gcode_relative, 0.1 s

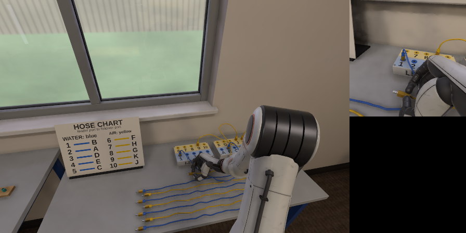R 554 -59 24, 3 53 -85, 100 -6 -1, 0, tips 24 50 156, 26 78 157, 9 61 93, -14 58 82, -31 58 74. Base. Camera 29 140 775, 82 -15 -56, -18 -98 0

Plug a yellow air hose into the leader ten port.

G91 G1 X0.0 Y-0.2 Z8.2
M100 (ring) 0.5 1.3 -0.6
